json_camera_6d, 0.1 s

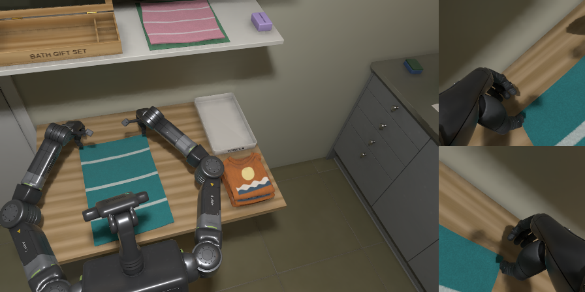R -346 -84 1555, -20 55 81, -34 -82 47, 39, tips 15 20 125, 21 74 125, 4 74 125, -12 74 122, -28 76 109. L -584 -28 1481, -4 53 85, 9 85 -52, 38, tips 15 -20 125, 21 -74 126, 4 -74 126, -13 -74 122, -28 -76 110. Base. Camera 1244, 9 -63 -77
{"right": {"position": [-0.346, -0.084, 1.555], "rotation": [-0.920, 0.184, -0.346, -0.339, -0.816, 0.469], "gripper": 0.039, "thumb": [0.015, 0.020, 0.125], "index": [0.021, 0.074, 0.125], "middle": [0.004, 0.074, 0.125], "ring": [-0.012, 0.074, 0.122], "little": [-0.028, 0.076, 0.109]}, "left": {"position": [-0.584, -0.028, 1.481], "rotation": [0.995, -0.061, 0.080, 0.094, 0.846, -0.524], "gripper": 0.038, "thumb": [0.015, -0.020, 0.125], "index": [0.021, -0.074, 0.126], "middle": [0.004, -0.074, 0.126], "ring": [-0.013, -0.074, 0.122], "little": [-0.028, -0.076, 0.110]}, "base": [0.000, 0.000, 0.000]}

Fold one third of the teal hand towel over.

{"right": {"position": [-0.348, -0.094, 1.542], "rotation": [-0.923, 0.178, -0.342, -0.328, -0.828, 0.454], "gripper": 0.039, "thumb": [0.015, 0.020, 0.125], "index": [0.021, 0.074, 0.125], "middle": [0.004, 0.074, 0.125], "ring": [-0.012, 0.074, 0.122], "little": [-0.028, 0.077, 0.109]}, "left": {"position": [-0.583, -0.038, 1.469], "rotation": [0.994, -0.070, 0.087, 0.105, 0.858, -0.504], "gripper": 0.038, "thumb": [0.015, -0.020, 0.125], "index": [0.021, -0.073, 0.126], "middle": [0.004, -0.073, 0.125], "ring": [-0.013, -0.074, 0.121], "little": [-0.027, -0.076, 0.110]}, "base": [0.000, 0.000, 0.000]}
